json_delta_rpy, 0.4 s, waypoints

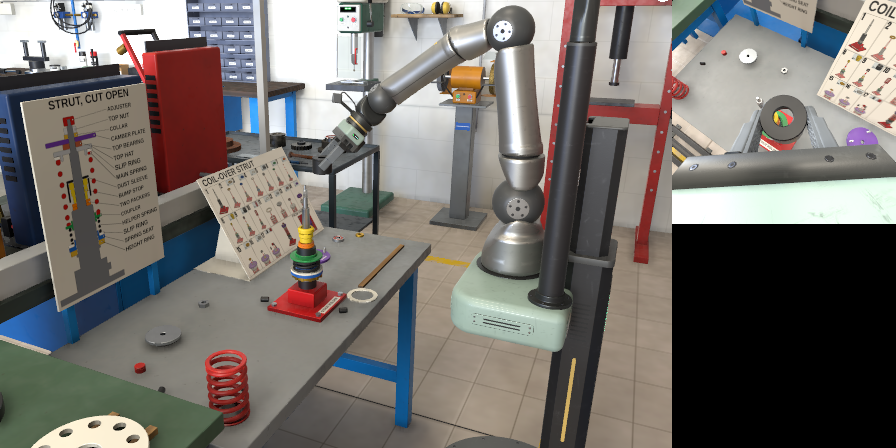R 533 31 1102, 57 42 -71, 60 -80 1, 50. Base. Camera -172 1387 1483, 41 -84 -34, -90 -44 -1

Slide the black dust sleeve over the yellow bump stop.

{"arm": {"position": {"x": 15.4, "y": 61.0, "z": 17.1}, "rotation": {"roll": 0.5, "pitch": -0.1, "yaw": 4.0}, "grip": 0.36}, "base": {"forward": 0.0, "left": 0.1, "turn_left": 0.0}}
